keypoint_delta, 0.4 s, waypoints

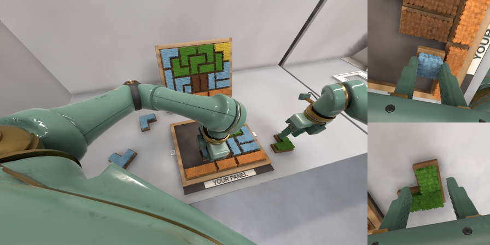R 432 440 252, 0 100 0, 99 0 15, 50. L 83 415 169, -1 100 0, 24 0 -97, 29. Base. Head 26 54. Camera 485, 0 81 58, 100 0 0

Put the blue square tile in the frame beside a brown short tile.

R500501500 L501503499494499528508499472 B500500500
